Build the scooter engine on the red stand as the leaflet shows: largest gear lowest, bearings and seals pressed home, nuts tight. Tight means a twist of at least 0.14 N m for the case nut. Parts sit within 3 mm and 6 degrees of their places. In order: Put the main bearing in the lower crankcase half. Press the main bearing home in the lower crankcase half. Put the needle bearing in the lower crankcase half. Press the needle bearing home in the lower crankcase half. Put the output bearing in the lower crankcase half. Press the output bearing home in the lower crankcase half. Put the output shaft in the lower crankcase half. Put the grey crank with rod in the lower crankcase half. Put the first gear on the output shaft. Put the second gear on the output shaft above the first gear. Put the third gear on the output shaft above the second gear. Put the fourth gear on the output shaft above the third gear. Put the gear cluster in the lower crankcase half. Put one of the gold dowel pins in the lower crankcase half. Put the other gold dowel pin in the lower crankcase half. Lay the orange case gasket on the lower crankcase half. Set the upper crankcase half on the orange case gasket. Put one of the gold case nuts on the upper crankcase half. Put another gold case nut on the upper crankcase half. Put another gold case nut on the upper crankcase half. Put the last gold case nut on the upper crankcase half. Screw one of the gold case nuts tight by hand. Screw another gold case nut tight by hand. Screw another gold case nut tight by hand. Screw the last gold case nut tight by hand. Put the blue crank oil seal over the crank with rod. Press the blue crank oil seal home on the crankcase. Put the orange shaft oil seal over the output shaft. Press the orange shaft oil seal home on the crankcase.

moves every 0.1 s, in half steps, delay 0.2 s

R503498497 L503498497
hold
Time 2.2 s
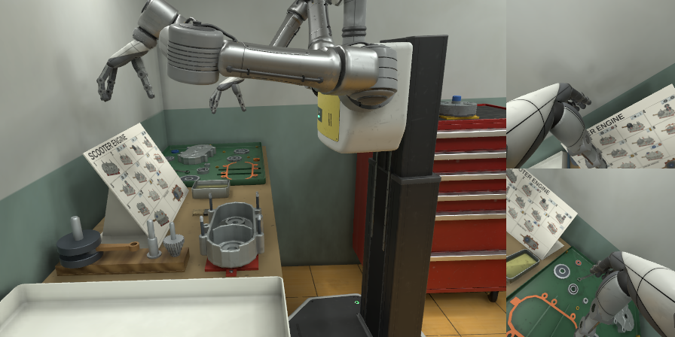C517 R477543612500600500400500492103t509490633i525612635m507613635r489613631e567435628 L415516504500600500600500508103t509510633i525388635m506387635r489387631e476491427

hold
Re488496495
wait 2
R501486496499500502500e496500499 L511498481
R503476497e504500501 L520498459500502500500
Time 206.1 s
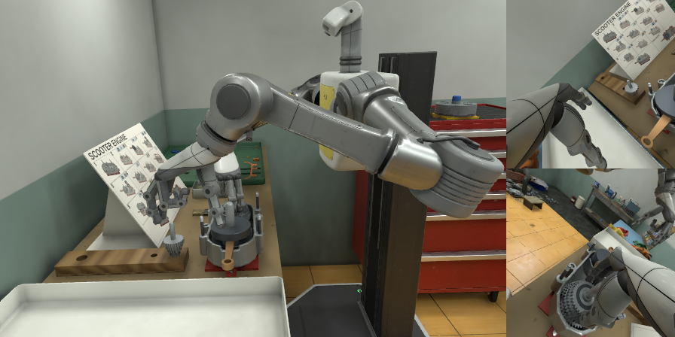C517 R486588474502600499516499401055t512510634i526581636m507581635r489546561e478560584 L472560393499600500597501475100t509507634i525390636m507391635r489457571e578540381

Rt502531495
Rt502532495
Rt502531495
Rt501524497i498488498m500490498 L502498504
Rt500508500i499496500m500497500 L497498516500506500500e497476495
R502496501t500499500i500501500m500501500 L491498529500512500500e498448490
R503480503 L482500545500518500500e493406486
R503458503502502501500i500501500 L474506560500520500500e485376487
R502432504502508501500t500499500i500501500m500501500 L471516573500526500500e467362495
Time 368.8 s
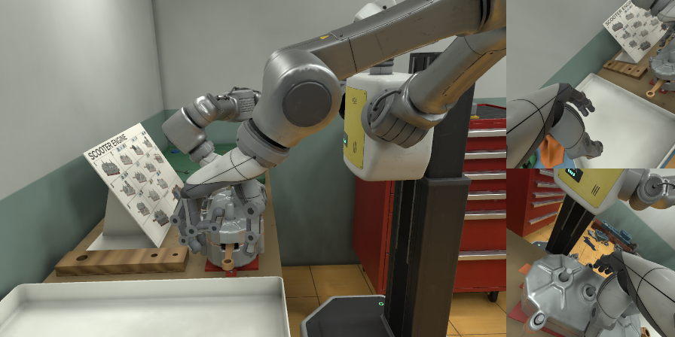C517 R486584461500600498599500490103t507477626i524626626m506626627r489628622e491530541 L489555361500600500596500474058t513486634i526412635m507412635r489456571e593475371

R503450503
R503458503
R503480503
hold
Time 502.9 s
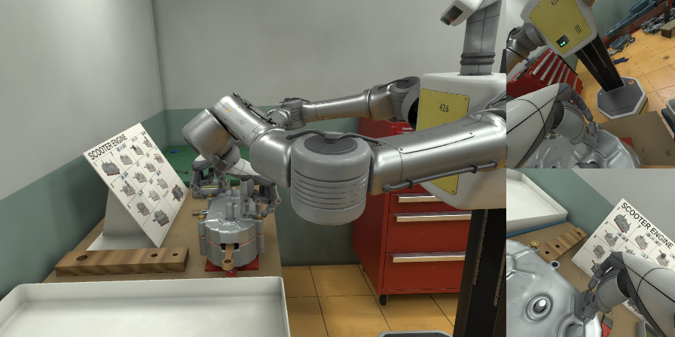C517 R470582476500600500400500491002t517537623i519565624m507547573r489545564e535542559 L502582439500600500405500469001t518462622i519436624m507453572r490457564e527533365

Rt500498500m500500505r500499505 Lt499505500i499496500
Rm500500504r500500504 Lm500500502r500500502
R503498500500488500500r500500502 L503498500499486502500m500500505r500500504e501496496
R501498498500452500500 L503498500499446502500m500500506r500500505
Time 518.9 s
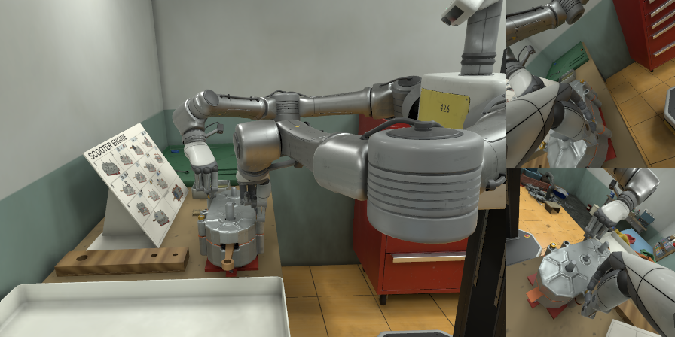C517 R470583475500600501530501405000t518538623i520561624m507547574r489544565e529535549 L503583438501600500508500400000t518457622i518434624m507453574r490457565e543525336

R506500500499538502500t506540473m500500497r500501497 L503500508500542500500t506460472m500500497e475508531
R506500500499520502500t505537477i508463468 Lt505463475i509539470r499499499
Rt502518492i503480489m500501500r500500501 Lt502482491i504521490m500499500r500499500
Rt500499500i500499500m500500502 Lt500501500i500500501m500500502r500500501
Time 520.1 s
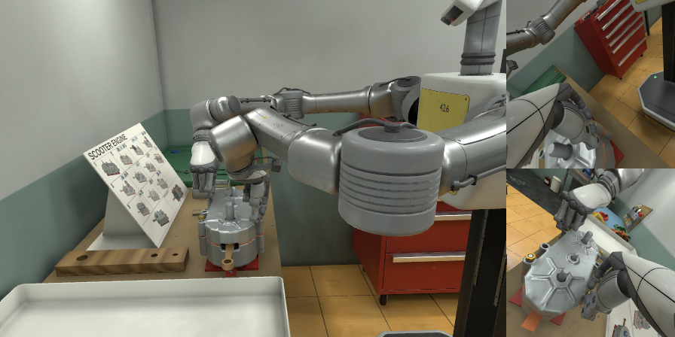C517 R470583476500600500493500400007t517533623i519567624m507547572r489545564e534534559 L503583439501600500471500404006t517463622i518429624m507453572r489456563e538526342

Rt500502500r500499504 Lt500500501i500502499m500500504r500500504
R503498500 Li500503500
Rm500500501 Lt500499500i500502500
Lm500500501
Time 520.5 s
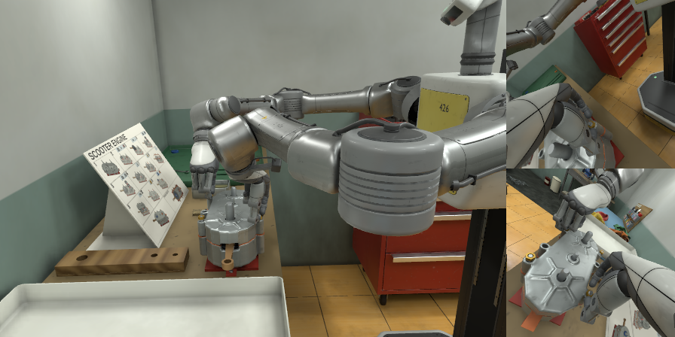C517 R470583476500600500493500400009t517532622i519569624m507547579r489543570e534534559 L503583439501600500471500404010t517468623i518430624m507453579r489457570e538526342

R503498500500498500500
R503498500500486500500 L503498500499488502500
R503498500500468500500 L503498500499474502500t500499500i500501500
R503498500498468499500t501504500i500496500 L503498500502476501500t501496500i501505500
R502498501i500495500 L502498501502488501500t501495500
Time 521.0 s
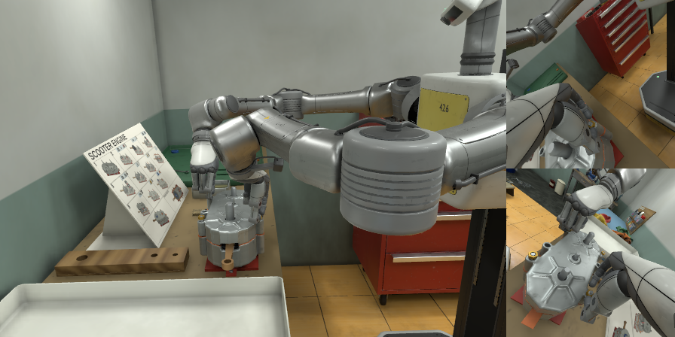C517 R470583476500600500504500400009t517532622i519569624m507547580r489543571e533534557 L503583439500600499479499402009t517467622i518431624m507453580r489457571e539525341

Rt501504500i500495500 L502500501t501495500i501506500
Rt501504500i501495500 Lt501495500i500505500
Rt501504500i501495500 Lt501495500i500501500
Rt501504500i500495500 Lt501495500
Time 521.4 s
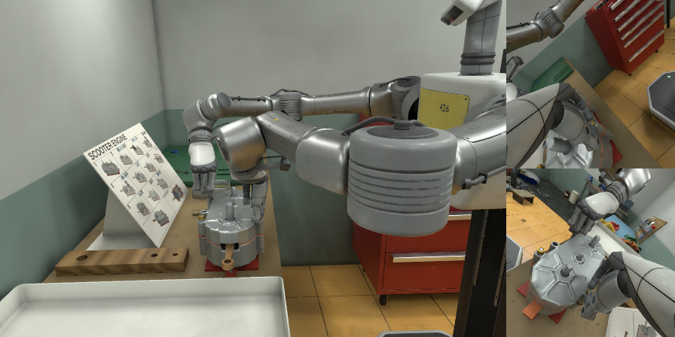C517 R470583476500600500511500401002t517537622i519564624m507547580r489543571e532535555 L502583439500600500485500401001t518462622i519436624m507453580r489457571e540525340

Rt500499500i500495500 Lt501488495i502512494m500500499
Rt501512496i502489494m500500499r500501499 Lt503475487i505526484m500500497r500500497
R502500501500516500500t504529486i506474482m500500497r500501497 L503500503500516500500t505464478i508534474m500500496
R502500501500536500500t506542474i509464467m500500496r500500497 L502500501499536502500t505463476i508534472r500500497
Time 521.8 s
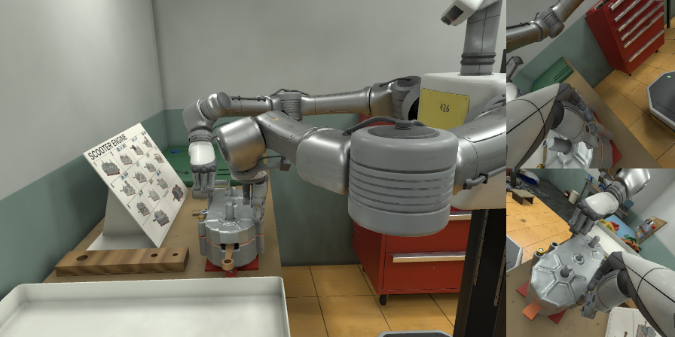C517 R470583476500600500511500401000t517538623i519560625m507547580r489543571e532535555 L503583439500600500485500401000t518460623i519438624m507453580r489457571e540525340

R503500503500550500500t507543472i510463465r500500497 L502500501499550502500t506460473i509537468m500500497r500500497
R503500503500554500500t507543471m500500497r500500497 L502500504500556500500t506459471i510539465m500500497r500500497
R503500500500554500500t506542472i509461464m500500497r500500497 L502500504500556500500t506460472m500500497r500500497
R501500498500556500500t506540472m500500497r500501497 L503500505500556500500t506460472m500500497r500499497e469504550
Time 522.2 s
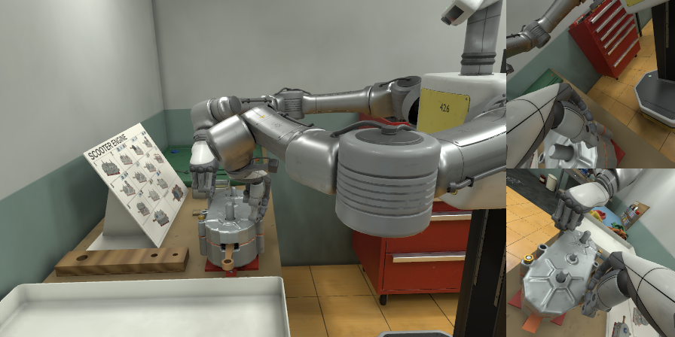C517 R470583476500600500484500401000t518540623i520562624m507547576r489544567e534534560 L502583438499600500460500408000t518459623i519437624m507453575r489456566e538527343

R503500497499556502500t506540472m500500497r500501497 L505500507500558500500t506461473m500500497r500499497
R503500497499554502500t506541472i509460464m500500497r500501497 L505500507498558499500t506461473i511541465m500500497
R501500498499540502500t506541472m500500497r500501497 L505500507498542499500t506461473m500500497r500499498
Rt505538475i507462469 Lt505464476i510539469m500499498
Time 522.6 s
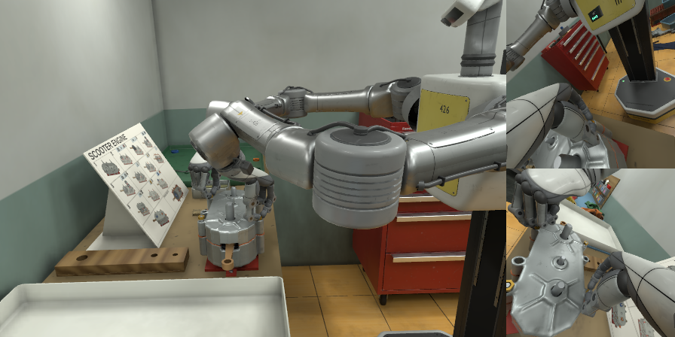C517 R470583476500600501445501417000t518540623i520563624m507547571r489545563e538533567 L502583438500600500425500434000t518458623i518435624m507453571r489455562e531529354

Rt502519491i502480489m500501500r500500501 Lt502482492i504521490m500499500r500499500
R501500498498504499500t500500499i499500500m500500502 Lt500501500i500501500m500500502r500501501
Ri499501500 Li500499500
Rt500500499i499502500
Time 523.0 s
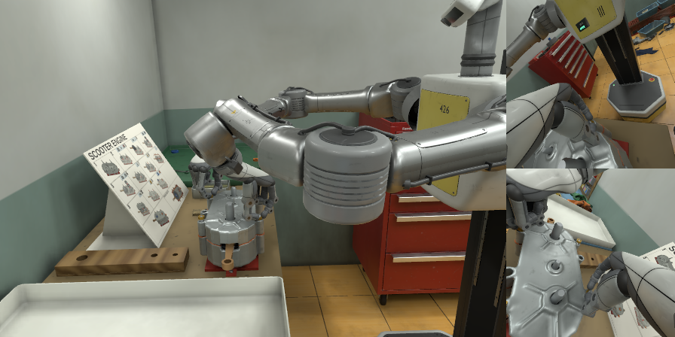C517 R470583476500600500438500421000t518540624i521562624m507547570r489545562e538534567 L502583438500600500420500440000t518459623i519435625m507452569r489454561e530529356

Rt500499500i500502500 Lt500500499i499497500
Rt500498500i500503500m500500501r500499501 Lt500501500i500497500r500500501
Rt499494500i499506500m500500502r500499503 Lt499506499i499495499m500501502r500500502
Rt499494500m500500505r500499505 Lt499507500m500501506r500501505
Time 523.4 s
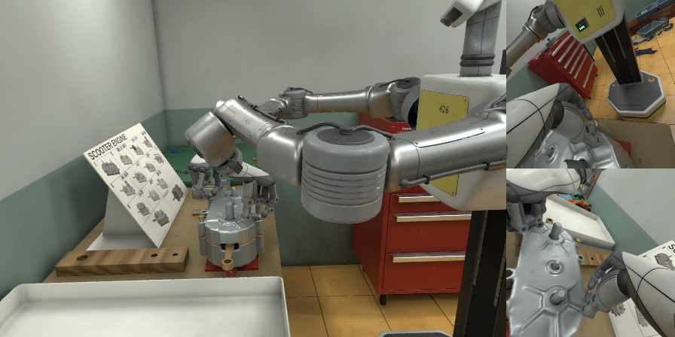C517 R470583476501600500437500422001t518538623i520564624m507547572r489545563e538534567 L502583439500600500420500440002t518461623i518433624m507452571r489456562e530529357

Ri499502500m500500506r500499506 Lt499505500i500499500m500500506r500501506
Rm500500505 Lt500501500i500502500m500500506r500500506
Rr500500503 Lr500500504
Rt500500499m500500502r500500502
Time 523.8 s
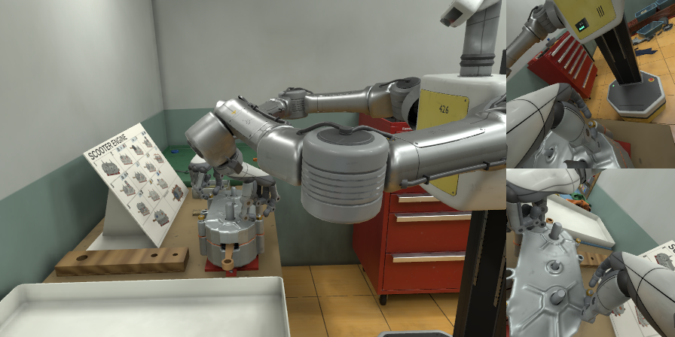C517 R470583476501600500437500422009t517532623i519569624m507547578r489543569e538534567 L503583439500600500420500440010t517468622i518430624m507453578r489457569e530529357

hold
Lm500499501
hold
R503488500500498500500 L500484500
R504476501 L500468500
R507470501502492501500 L497466500499490502500
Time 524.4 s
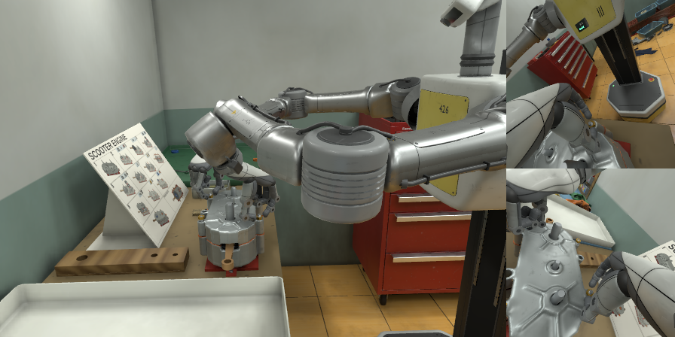C517 R470583476501600500437500422009t517532622i519569624m507547580r489543571e538533567 L502583439500600500420500440009t517467622i518431623m507453580r489457571e530529357

R510476501502484501500 L494476500499476502500
R511480499500478500500e498480499 L491482498502466501500
R513482498500474500500e498484496 L489482498503464500500
R513482498500472500500 L487480499501462498500
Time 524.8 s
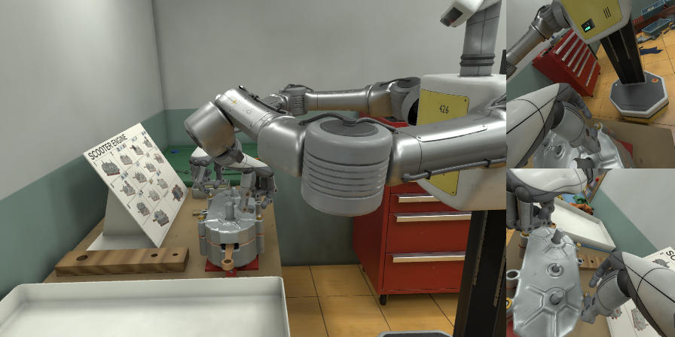C517 R471578476500600500442500418009t517532622i519569624m507547580r489543571e538531567 L501577439499600499425499434009t517467622i518431623m507453580r489457571e530526356

R517484499500470500500 L489480501500462500500
R518488500500468500500 L489484501500462500500
R520484499500468500500 L487480499502462501500
R523486498500470500500 L484482500502462501500
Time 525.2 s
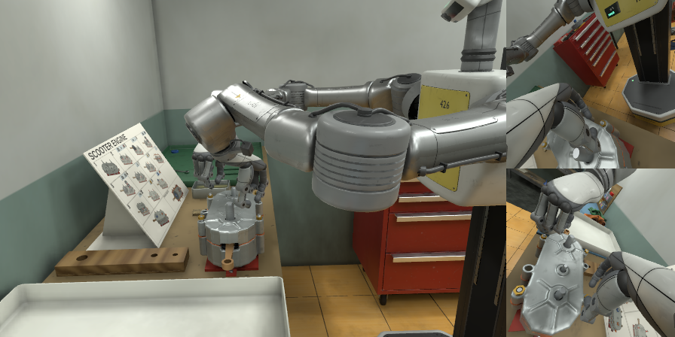C517 R474575476500600500462500407009t517532622i519569624m507547580r489543571e538528567 L498573439500600500448500415009t517467622i518431623m507453580r489457571e534522349

R524488500500470500500 L484484500502462501500
R521492500500470500500 L484486500500462500500
R520494501501470498500 L484488500500464500500e511482488
R518494500501470498500e489504482 L482490500502464501500
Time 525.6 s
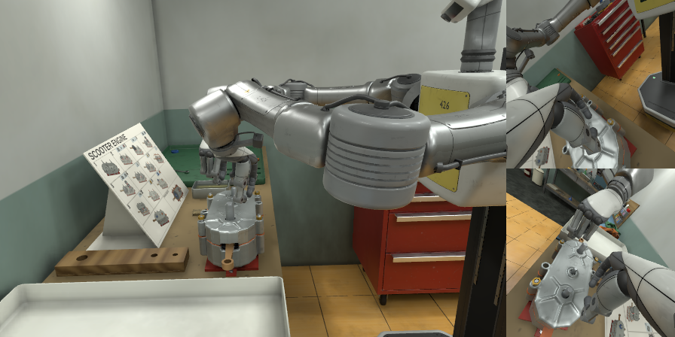C517 R478572476499600500484500401009t517532622i519569624m507547580r489543571e538528566 L495570439500600500474500404009t517467622i518431623m507453580r489457571e536520345

R518496500500470497500e489500482 L482490500500462503500
R518494500500470500500 L484490500500462503500
R521498500500470500500 L484494500502462501500
R520496499500470500500 L480494501502462501500
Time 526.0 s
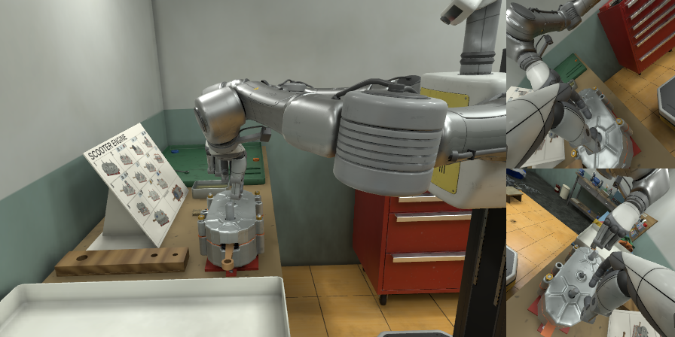C517 R482572476500600500506500400009t517532622i519569624m507547580r489543571e536528564 L490568439500600500501500400009t517467622i518431623m507453580r489457571e539515342

R521500500501468498500 L480496501500462500500
R521500500501468498500 L482498500500462500500
R520498499500470500500 L484498500502462501500
R518498500500470500500 L484498500502462501500
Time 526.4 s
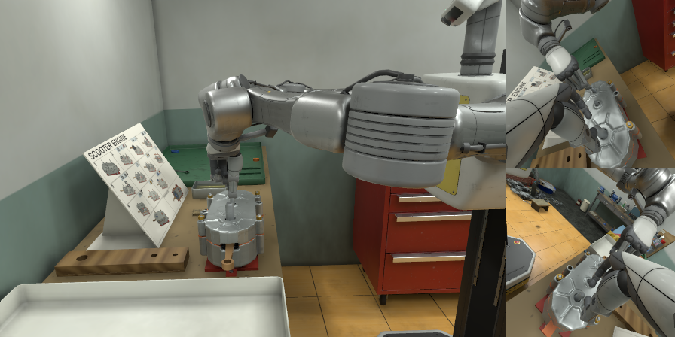C517 R485572476500600500526500403009t517532622i519569624m507547580r489543571e535529562 L486568439500600500525500403009t517467622i518431623m507453580r489457571e540514342

R518498500500470500500 L486500501499462502500
R517498499501470498500 L486502501499462502500e496500505
R516498500501470498500 L486504501500462500500e495502506
R516500500500470500500 L486504501502464501500e492508509
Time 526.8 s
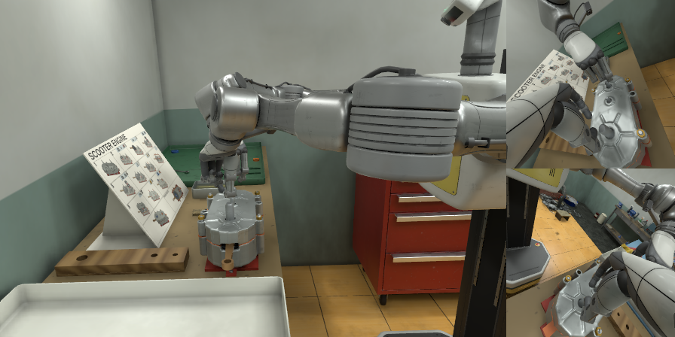C517 R489572476499600500549500413009t517532622i519569624m507547580r489543571e533530558 L482568439500600500554500416009t517467622i518431623m507453580r489457571e540512342

R516500500500470500500 L486504501502462501500e491510511
R513500501502470501500 L483506501500462500500
R513500501502470501500 L482508500500462500500
R518502500500468500500 L482512500499462502500
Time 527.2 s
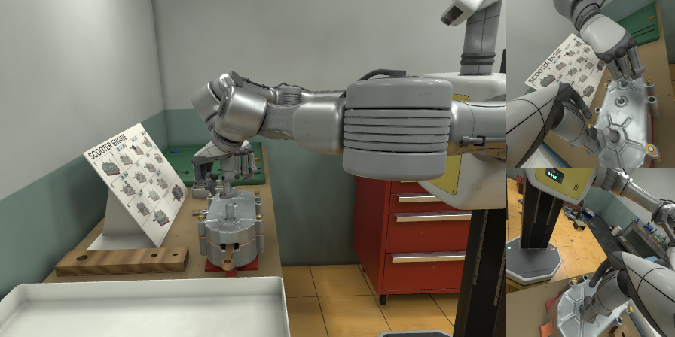C517 R492572476500600500565500424009t517532622i519569624m507547580r489543571e532530555 L479569439500600500572501431009t517467622i518431623m507453580r489457571e539513343

R524504500501470498500e491500479 L482514500499462502500
R527508500501472498500e493500483 L483514501499464502500
R527508500500472500500 L483514501500466500500
R523510501500474500500 L486512501500470500500
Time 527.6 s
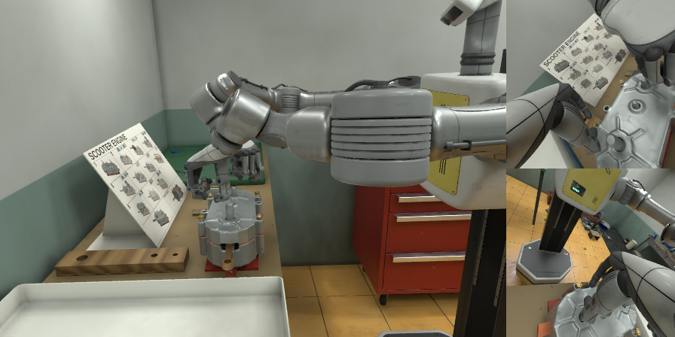C517 R496573476500600500582500442009t517532622i519569624m507547580r489543571e530530551 L474572439500600500590500456009t517467622i518431623m507453580r489457571e535517347

R520510501500478500500 L489512501499474502500
R517510502500482500500 L492510501499478502500
R516508500502484501500 L493508502500484500500
R511506499502488501500 L496504502502488501500
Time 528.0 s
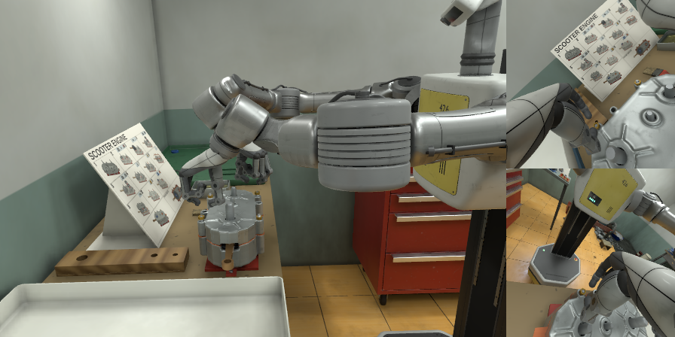C517 R500575476499600500590500456009t517532622i519569624m507547580r489543571e529532550 L471574439500600500597500474009t517467622i518431623m507453580r489457571e533519351

R507504498501490498500 L500502500499492502500
R506502500 L500502500499494502500
R504502501500496500500 L500502500500496500500
R504502501499496502500e498498496 L500502500500496500500
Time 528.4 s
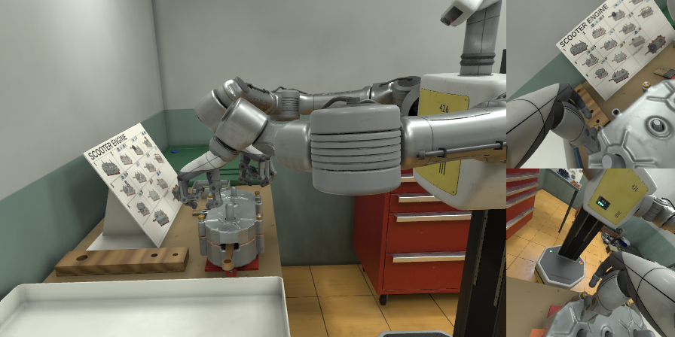C517 R502577476500600500594500466009t517532622i519569624m507547580r489543571e529533548 L470576439499600500599501484009t517467622i518431623m507453580r489457571e532521353

R503500500500496500500e498488496 L500500500500494500500
Re498488496
hold
hold
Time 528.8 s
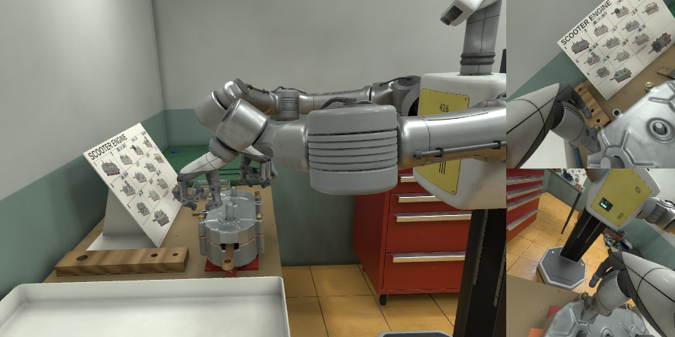C517 R502577476499600500595500468009t517532622i519569624m507547580r489543571e529532548 L469577439499600500599501487009t517467622i518431623m507453580r489457571e532521354

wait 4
R503502500 L503504500
R502506501 L500510500500498500500
R502512501 L500516500
R502514501 L502516501
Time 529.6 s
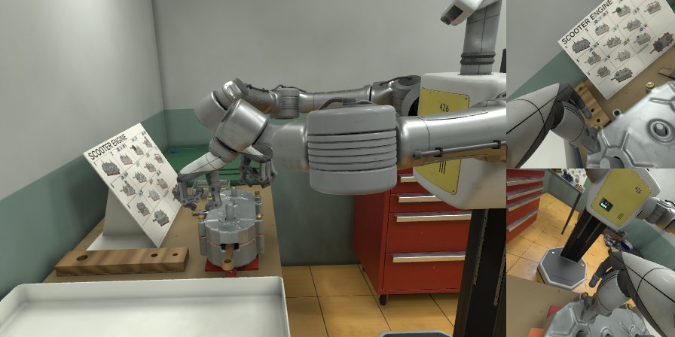C517 R502578476500600500595500468009t517532622i519569624m507547580r489543571e529531548 L469577439500600500599500488009t517467622i518431623m507453580r489457571e531522354

R503516500 L503516500
R503514500 L503512500
R503510500 L503510500
R503506500t500501500i500498499 L502506501t500498500i500501500
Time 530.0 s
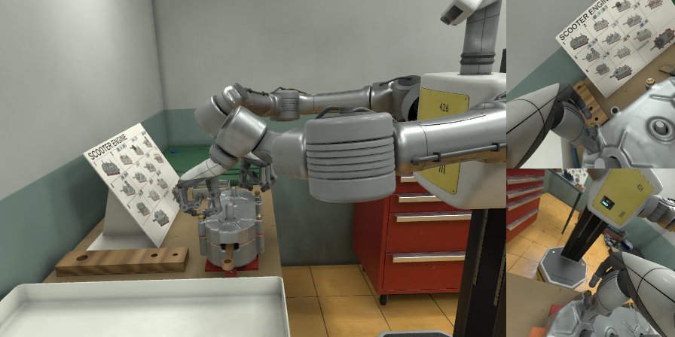C517 R502581476500600500595500468009t517532622i519569624m507547580r489543571e529534548 L469581439500600500599500489009t517467622i518431623m507453580r489457571e531524354

Rt501504501i500494500 Lt501495500i501505500
Lt501495500
Rt501505500i500495500 L503498500t501495500i501505500
R502498501499508502500t501506500i500499500 L503498500500508500500t500500499i500505500
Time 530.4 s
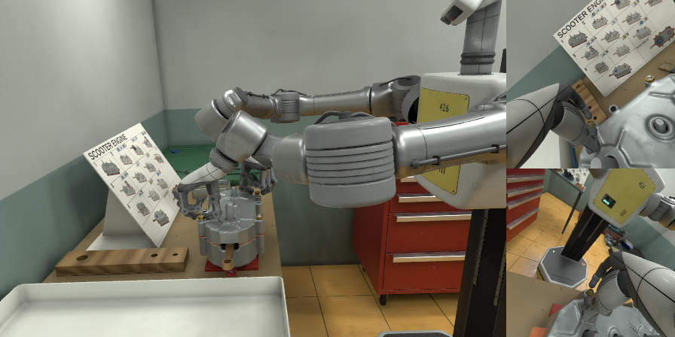C517 R502582476500600500595500469005t517535622i519565624m507547580r489543571e529534548 L469582439500600500599500489005t517464622i519434624m507453580r489457571e531525354

R500498500499548502500t500501499i500498499 L501498498500546500500i500502500
R502498501500588500500t500504498i501494497m500500499r500500499e532502570 L503498500498588499500t500495498i500503498m500500499e523482464
R504498501498602499500t501507497i502490495m500500497r500500497 L503498500500602500500t501491498i501506497m500500497r500500497
R503498503497598500500t501510497i502490495m500500496 L503496500503598500500t501489497i502508495m500500496e509454489
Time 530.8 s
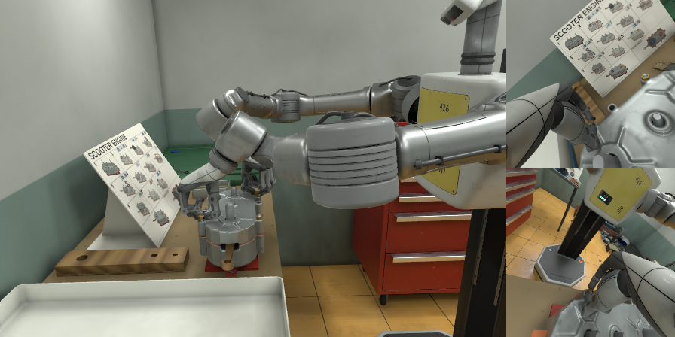C517 R502582476499600500586501448001t517538622i518564624m507547580r489543571e532534556 L469583439500600499595500468003t517464622i519437624m507453580r489457571e534523350

R502498501497592500500t501509497m500500496r500500497 L501496498503592500500t501491498r500500497
R502498501497590500500t501509497m500500497r500500497 L497494497502588501500t500492498i501508497m500500497r500500497
R500500500497588500500t501509497m500500497r500500497e539482555 L494496498500586500500t500492497m500500497r500500497e479550530
R500500500499592502500t501509497m500500497r500501497 L496496499501592498500t501491497i501507498m500500497r500500497
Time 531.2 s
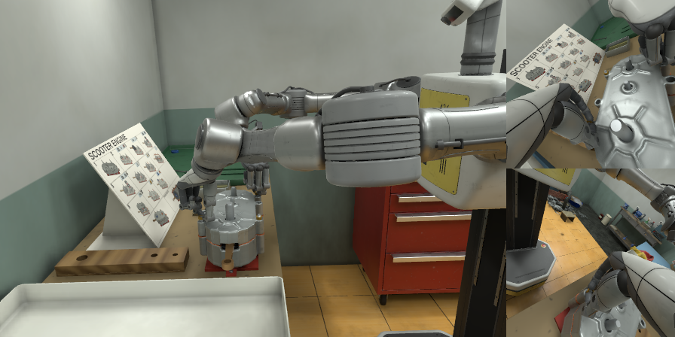C517 R502582476499600501540501408000t518539622i519562623m507547576r489543568e539533568 L470583440500600499558499419000t518460622i520439622m507453576r489457568e535516348

R500500500499600502500t501509497m500500497r500501497e534508540 L497498497501600498500t501491497m500500497r500499497
R502500501497606500500t501509497m500500497r500501497e524554521 L497496500501608498500
R502500501496612502500t501508497m500500497r500501497 L496496502500614497500t501492497m500500497r500499498
R500500500497616503500t500504499i500495498m500500499r500500499 L497496503500616497500t500496498i500503498m500500499r500500499
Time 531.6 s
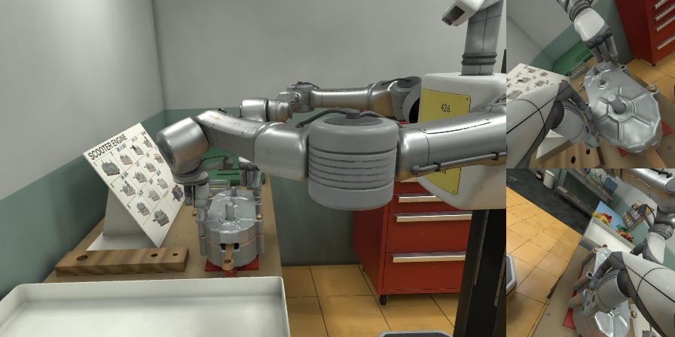C517 R502582476500600502474502403000t518539622i519562623m507547572r489544564e547531578 L470583439499600499496499400000t518460622i520439623m507453573r489456564e530526356

R500500500499616502500t500500501i500499500m500500502r500499502 L499496504498616499500t500501500i500501500m500500502r500501501
R500498500499586502500t500499500i500501500 L500496506498588499500i500501500m500500502
R500500500500542503500 L502496504498542499500t500501500i500500499
R503500500502482501500t500500499i500501499 L503498503497484500500t500500499i500500499
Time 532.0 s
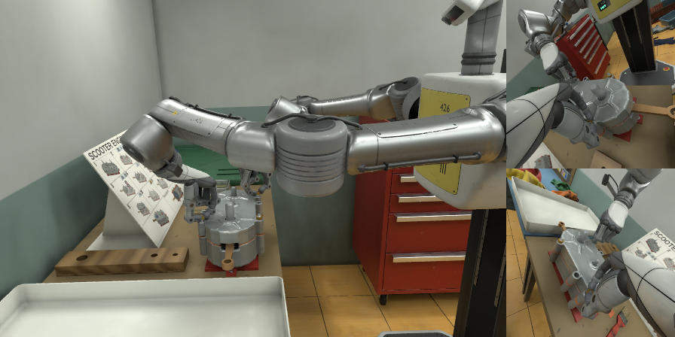C517 R502582476501600500412501453001t518538622i519563624m507547570r489544562e545543574 L469583439499600501424500435000t518460622i520437624m507453571r489456562e522529382

R504500498503426500500t500500499i500502500 L503498500497428500500t500500499i500500499e513500415
R504498498503394500500t500497500i500504500 L504498498500394500500t499504500i499496500m500500501r500500501
R503496500500384500500i500504500 L505496497501384498500t499504500i499495499m500500504r500500504
R500496500499384502500m500500502r500500502 L505496497503386500500i499496500m500500506r500500506e541488379
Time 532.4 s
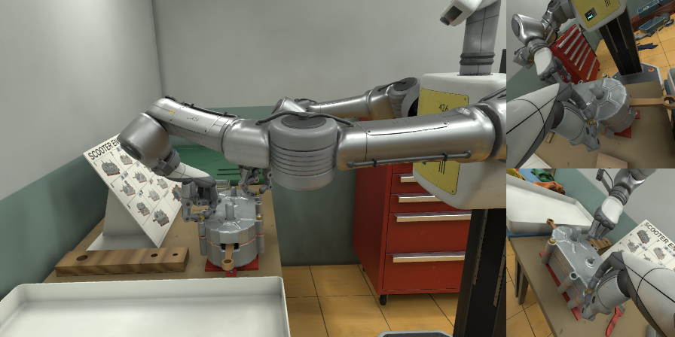C517 R502583476500600500414500448003t517536622i519565623m507547572r489544564e546543575 L468583440499600499427499432003t517464622i520435624m507453572r489456564e522528382

R499496502497388500500m500500505r500500504 L503498497502386501500r500500505
R498494499497394500500i499500500m500500506r500500505 L503498497503392503500m500500503r500500503
R503494497498400499500m499500505r500500505 L503498500503402503500i500501500r500500502
R503496497498406499500i500499500m499500504 L506498502503410503500t500499500m499500502e520486465
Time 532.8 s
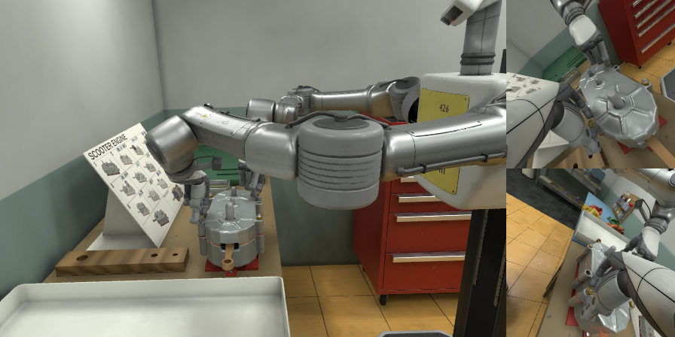C517 R502583476499600501488501401008t517533622i519569624m507547576r489544567e545532576 L469583439500600498511498401009t517468622i518430624m507453578r489457570e532523353

R503496497498404499500t501504500i501495500r500500502e449516424 L507498504502408501500t501496500i500504500e511540475
R503496497500400497500e468514448 L506498502503402503500i500505500m500500501e502578494
R503498497501394498500i500495500 L502500501503394503500t500496500i500505500
R500494497503388500500t500504501i499501500 L499496502500390503500t501496500i501505500
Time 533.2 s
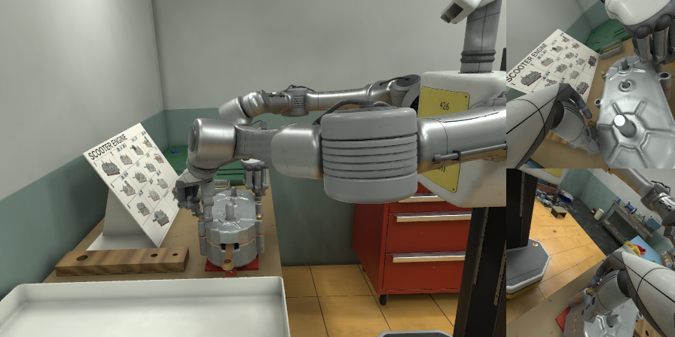C517 R502582476499600500546500411007t517534622i519568624m506546580r489544571e539533567 L469582439501600499564498423007t517466622i518432624m506453580r489457571e535523348

R503496497501412498500t501504501 L502496501500414503500t501496500i500500499
R503496497501458498500t500499500i500498499 L502498501499458502500t500498499i500503498m500500499
R504496498501518498500t500503498i501493498m500500498r500500499 L503498500497518500500t500495498i501506497m500500497r500500497
R504496498500572500500t501506497i502490496m500500496r500500497 L503498500497572500500t501492497i502510496m500500496
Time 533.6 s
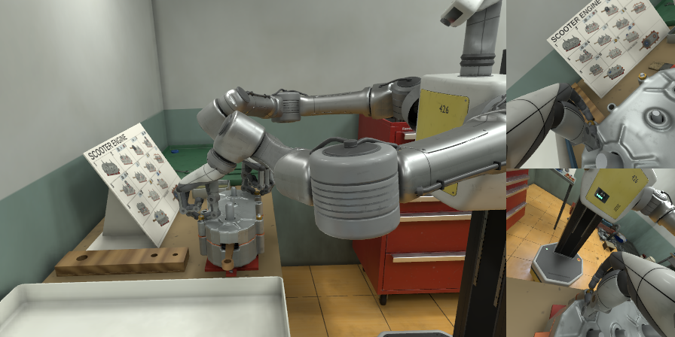C517 R502582476499600499593500463002t518539623i518566624m506547581r489544571e530535550 L469582439500600501599500483002t517463622i519436624m507453580r489457571e532533353

R503498500500600500500t501509497i502490496e538500581 L503498500499602502500t500492497m500500496r500500497
R502498501499604502500t501509497m500500497r500500497 L501498498502606501500t500492497m500500497r500500497
R502498501497602500500t501509497m500500497r500500497 L500498494503602500500t501492497m500500497r500500497
R502498501497600500500t501509497i501491496m500500497r500500497 L497498495503598500500t501492498m500500497r500500497
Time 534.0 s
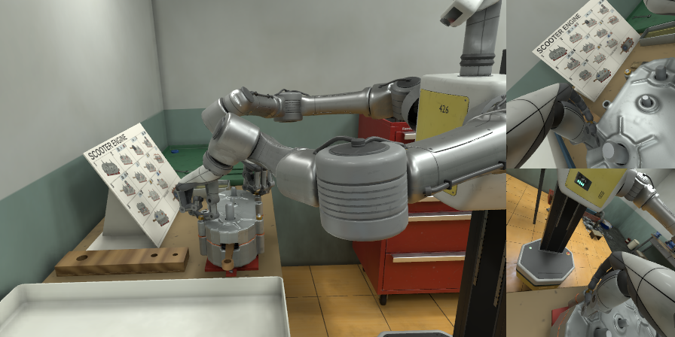C517 R502582476500600501566501425000t518539622i519563623m507547577r489544568e536534563 L470583440500600499580499440000t518461621i520439622m507453576r489457568e535529347

R502498501497598500500t501509497m500500497r500501497e547482568 L495496496502598501500t500493498m500500497r500499497
R502500501499600502500t500508497m500500497r500501497 L497496497500600500500t500493498m500500497r500499497
R502500501499604502500e534508540 L497496500501604498500
R503498500496608502500t501508497m500500497r500501497e524554521 L497496500501610498500t501492497m500500497r500499498
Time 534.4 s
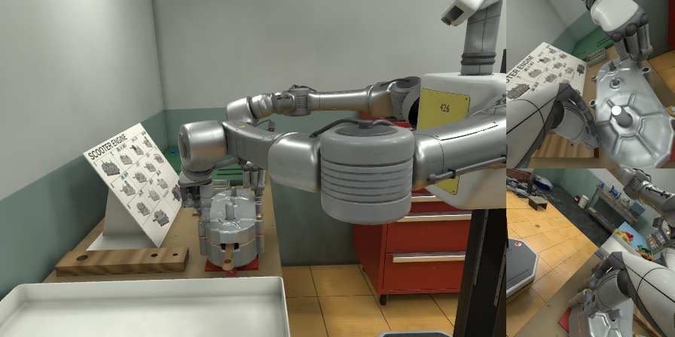C517 R502582476500600502509502400000t518539622i519563623m507547573r489544565e543532574 L470583439500600499530499405000t518460621i520439622m507453572r489456564e534527350

R503498500496612502500t501507498i502491496 L496496502501614498500t500493498i500506498m500499498
R503498500497616503500t500503499i501496498m500500499r500500499 L497496503501616498500t500497499i500503499m500499500
R501500498499614504500t500499500i500501500m500500502r500499502 L499496504498616499500t500501500i500501500m500500502r500501501
R501500498497582503500 L499496504498584499500i501500499
